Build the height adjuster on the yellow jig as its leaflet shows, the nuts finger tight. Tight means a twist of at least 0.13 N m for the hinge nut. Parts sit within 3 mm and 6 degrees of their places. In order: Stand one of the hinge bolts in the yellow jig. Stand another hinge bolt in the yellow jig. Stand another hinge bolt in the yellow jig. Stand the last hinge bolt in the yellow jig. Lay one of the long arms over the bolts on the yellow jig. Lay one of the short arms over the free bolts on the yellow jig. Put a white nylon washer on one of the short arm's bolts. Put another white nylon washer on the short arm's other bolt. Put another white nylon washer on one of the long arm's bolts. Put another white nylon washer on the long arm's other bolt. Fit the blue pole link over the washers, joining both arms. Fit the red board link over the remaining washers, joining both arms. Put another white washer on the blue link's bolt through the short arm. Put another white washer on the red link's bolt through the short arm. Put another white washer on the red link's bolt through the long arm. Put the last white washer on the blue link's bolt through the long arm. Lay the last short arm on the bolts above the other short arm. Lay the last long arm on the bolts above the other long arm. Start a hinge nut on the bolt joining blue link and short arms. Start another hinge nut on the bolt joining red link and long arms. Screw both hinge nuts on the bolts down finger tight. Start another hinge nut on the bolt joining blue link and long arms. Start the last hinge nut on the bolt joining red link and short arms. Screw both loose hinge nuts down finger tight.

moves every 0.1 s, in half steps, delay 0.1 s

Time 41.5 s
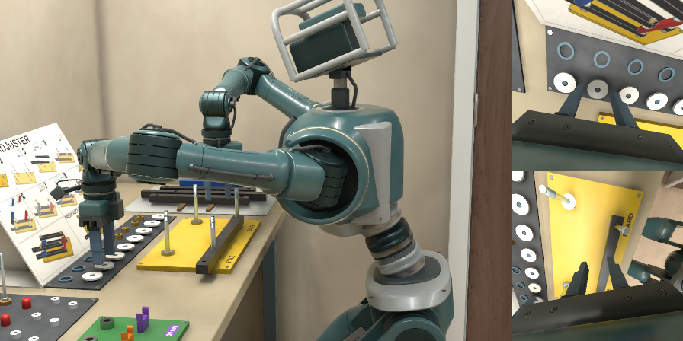C512 R476601659499600498597502524035e496537730 L419618606500600500518500598051e458554543

R488480581500462500500
R488490581500462500500
R488498581503464499500e549526549
R489504580503464499500e548524542
R489508580502464501500e549530540
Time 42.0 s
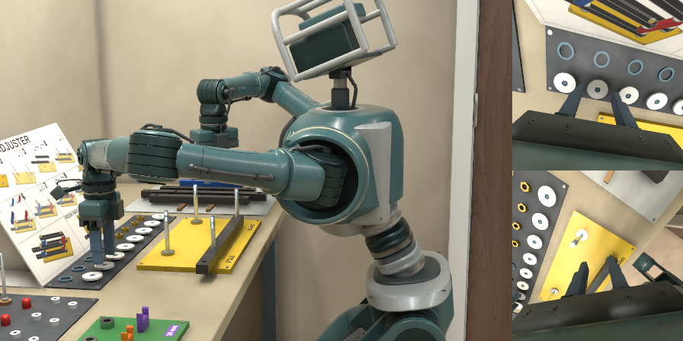C512 R473597682499600498583501556035e510545746 L419618606500600500518500598051e458554543

R489516580502462501500e548534538
R491524580500462500500e546536532
R489528580500464500500e547536530
R488528581502464501500e546532525
R490530582502462501500e542530519
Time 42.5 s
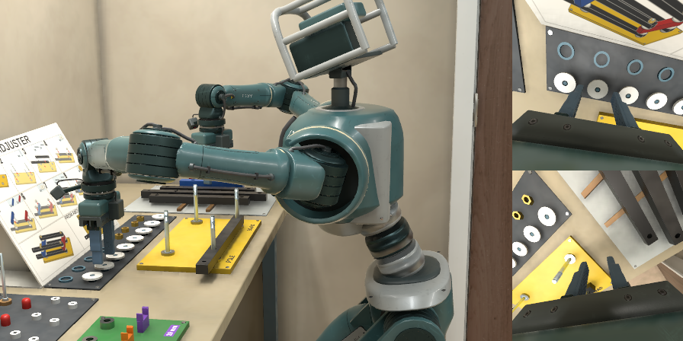C512 R470603704499600498558502581035e523554756 L419618606500600500518500598051e458554543

R490530582503462499500e538528517
R488528581502462501500e536524513
R490528578500464500500e533518510
R491530567500470500500
R492526552502476501500
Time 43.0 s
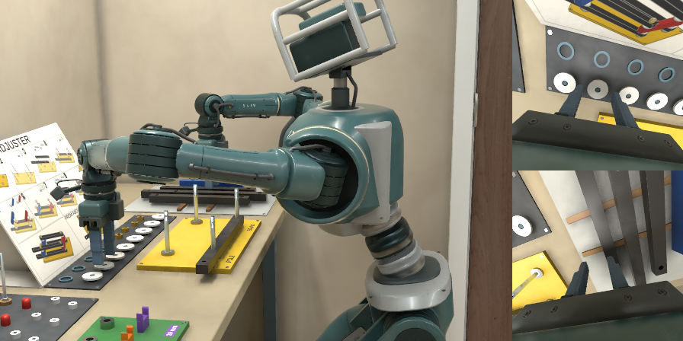C512 R468611727500600499527501596035e534561760 L419618606500600500518500598051e458554543

R497520528502486501500
R500514509
R500508500
hold
hold
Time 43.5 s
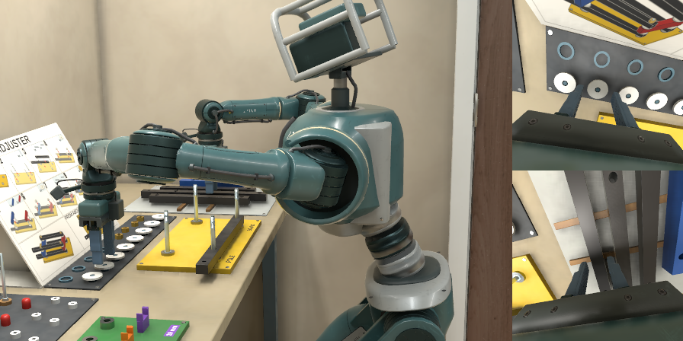C512 R467615732499600499518501598035e537564761 L419618606500600500518500598051e458554543

hold
hold
hold
R501498498
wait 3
R500508500
R498516499
R499524502
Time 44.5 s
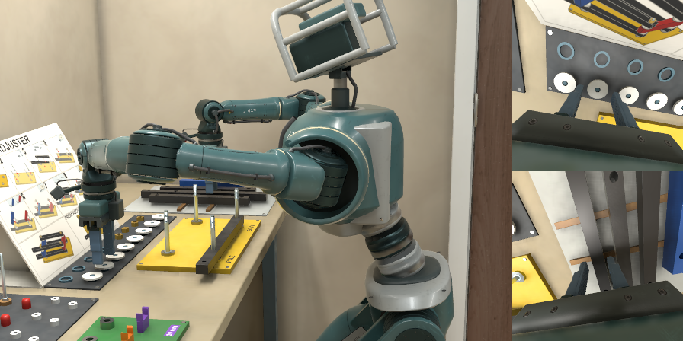C512 R467616732499600499518501598035e536564761 L419618606500600500518500598051e458554543

R499530502
R500528500
R500520500
R500510500
R500504500
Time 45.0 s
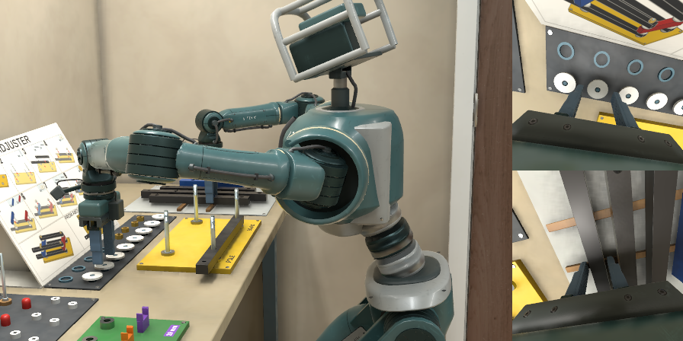C512 R467623732499600499518501598035e536565761 L419618606500600500518500598051e458554543

hold
R500500500500500500478
hold
hold
hold
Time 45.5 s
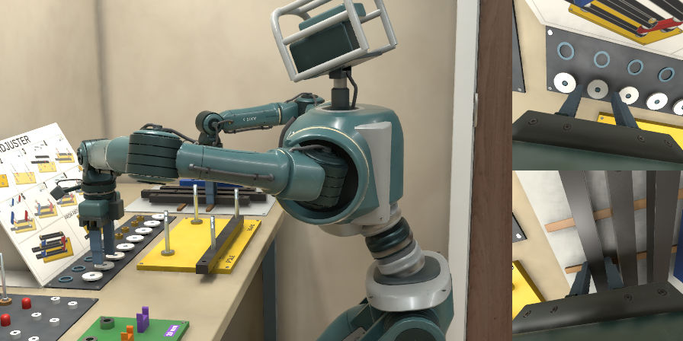C512 R467623732499600499518501598025e536565761 L419618606500600500518500598051e458554543

hold
hold
R500490500
R499480497
R496468485500506500500
R495460470500516500500
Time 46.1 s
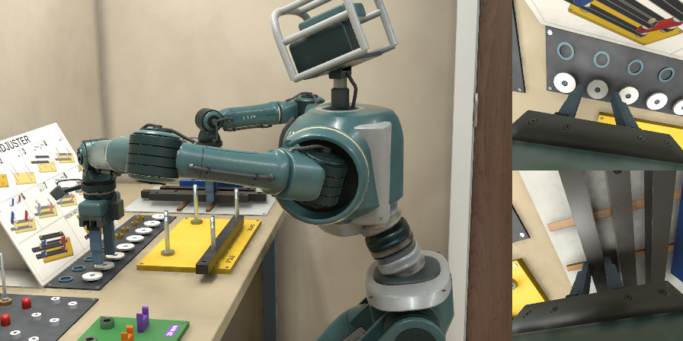C512 R467620731500600499519501598025e536565761 L419618606500600500518500598051e458554543

R493456452500526500500
R491456437500532500500e463474488
R490458430500534500500e460470487
R488458429502536501500e455470482
R490458430500536500500e454468477
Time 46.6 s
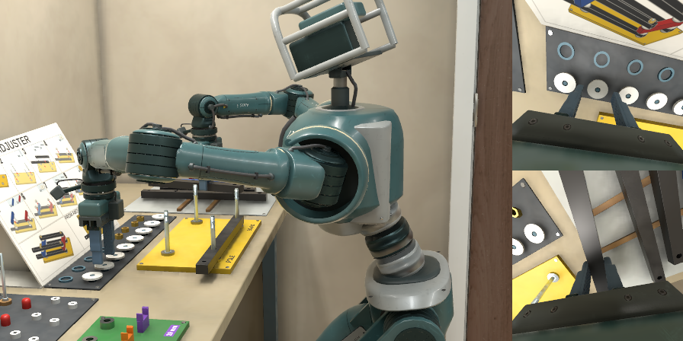C512 R464609716500600499546500589025e528559759 L419618606500600500518500598051e458554543

R490458430499536502500
R488458429499536502500
R490462430500536500500
R490470430500536500500
R488480429499536502500
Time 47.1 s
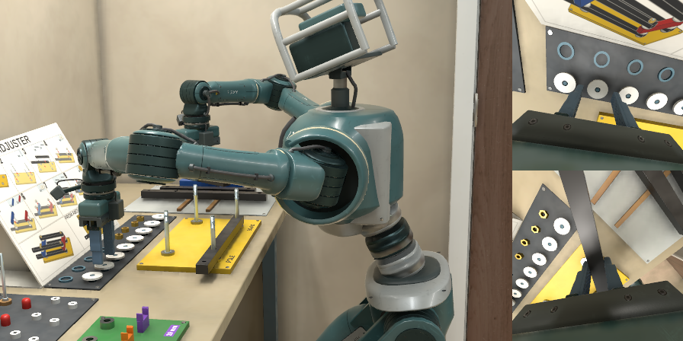C512 R462598696500600499574500568025e514551751 L419618606500600500518500598051e458554543

R488488429499536502500
R490492430500538500500e457468456
R490494430502536501500
R490496430502536501500
R490496430499536502500
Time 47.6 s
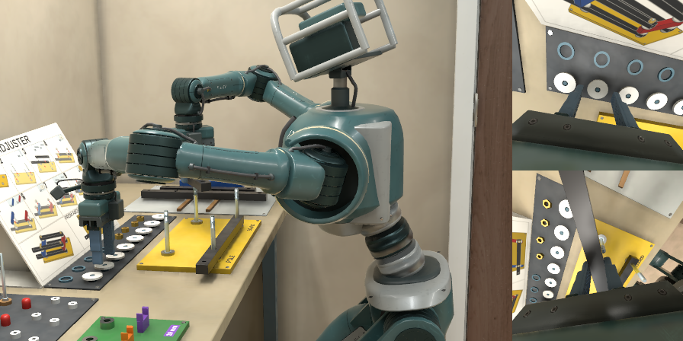C512 R458596676500600500593500538025e502543740 L419618606500600500518500598051e458554543

R489494432499536502500
R488494429500536500500
R488496429500536500500
R490496430500536500500
R491496433500536500500e477478439
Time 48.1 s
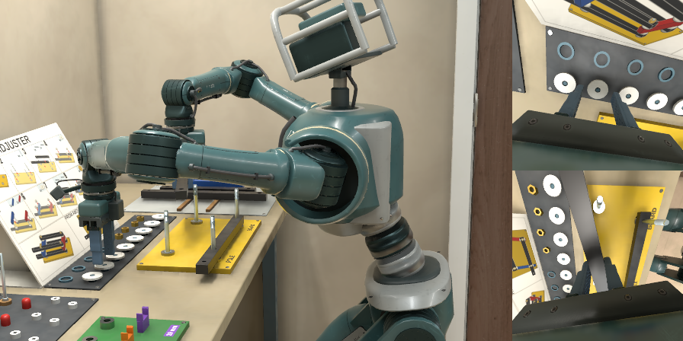C512 R455595657500600499600500503025e491539725 L419618606500600500518500598051e458554543

R491500442501530503500
R493504456501522503500
R496508476500512500500
R501510494
R500506500
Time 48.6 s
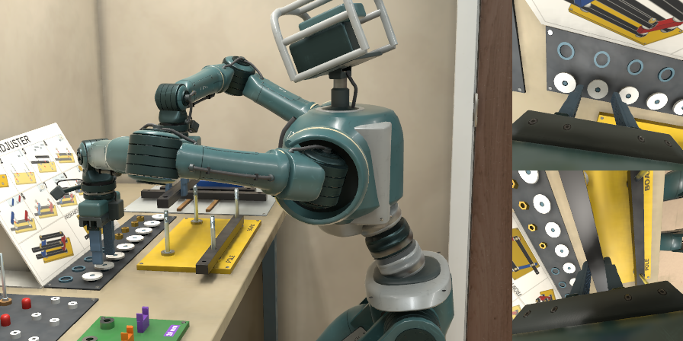C512 R453596645500600499598500482025e486535713 L419618606500600500518500598051e458554543

hold
R500498500
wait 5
R500500500
R500504500500502500500
R500510500
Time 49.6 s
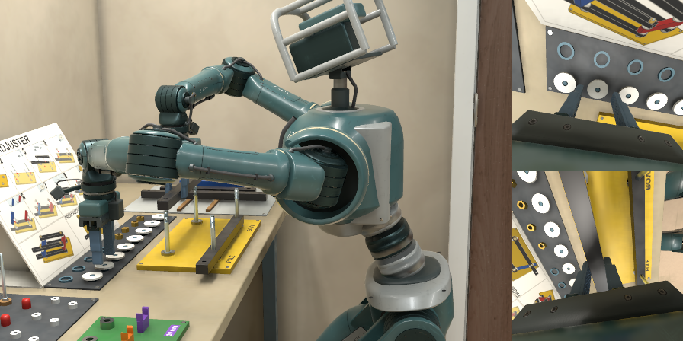C512 R453597645500600499598500482025e486536713 L419618606500600500518500598051e458554543

R500512500
R502512501
R502508501
R500504500
R500500500
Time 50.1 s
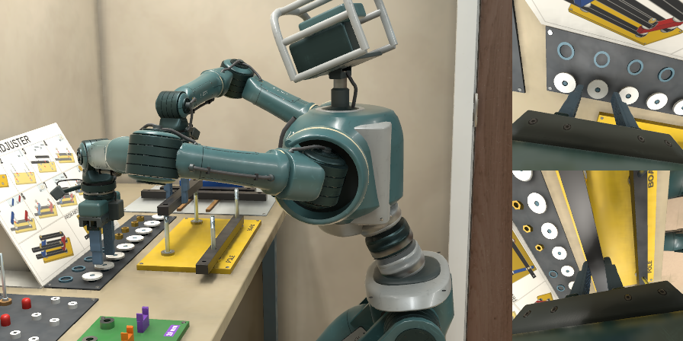C512 R454600645499600499598500481025e485537713 L419618606500600500518500598051e458554543

hold
hold
R500518500
R500540500
R500558500
R500570500
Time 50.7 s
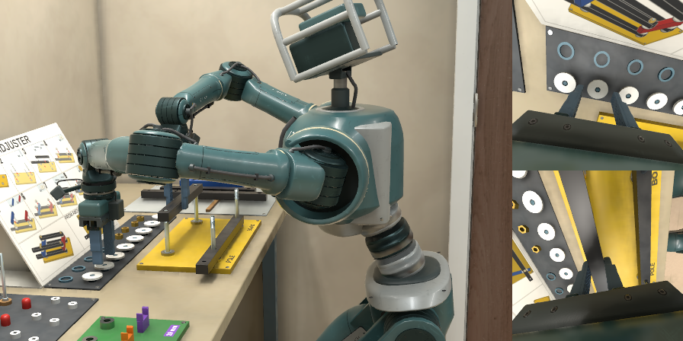C512 R453605645500600499598500481025e484539713 L419618606500600500518500598051e458554543

R500566500
R502554501
R500532500
R500516500
hold
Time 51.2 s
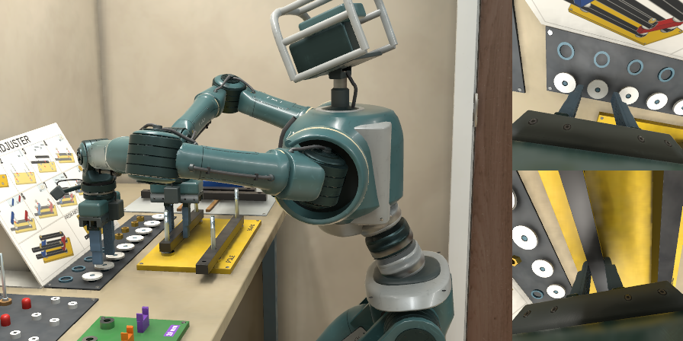C512 R453621645500600499598500481025e481547713 L419618606500600500518500598051e458554543

hold
hold
R500502500500500500510
hold
hold
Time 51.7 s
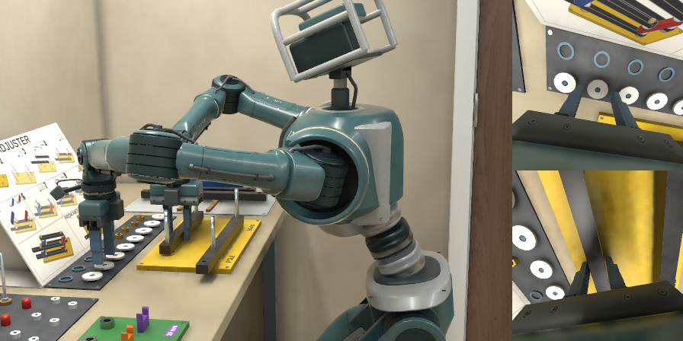C512 R453622645499600500598500482034e481547712 L419618606500600500518500598051e458554543

hold
R500494500
R500484500e504486500
R499466502
R496444504500502500500
R476448521500510500516
